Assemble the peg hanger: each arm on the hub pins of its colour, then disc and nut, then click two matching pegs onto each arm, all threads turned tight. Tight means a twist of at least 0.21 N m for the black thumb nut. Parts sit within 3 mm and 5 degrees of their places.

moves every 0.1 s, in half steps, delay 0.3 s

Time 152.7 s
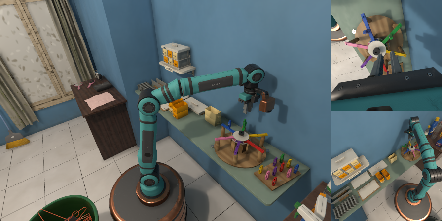C533 R596657464500600500590500544019

R502536338500502500503
R513538336
R522540341497502500500
R537554355
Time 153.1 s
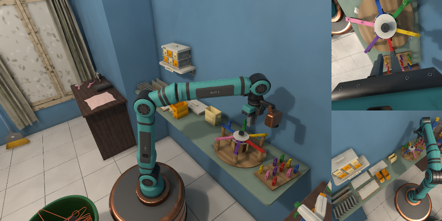C533 R592661437500600501590500543019

R548576377497502500500
R543608414498502499500
R530630447
R513622477
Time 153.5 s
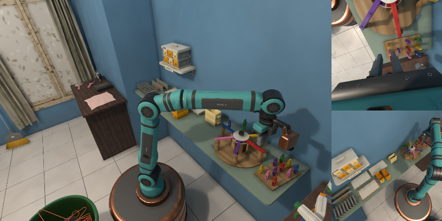C533 R596668409500600501591500542022

R505596491
R501562498
R499536502
hold
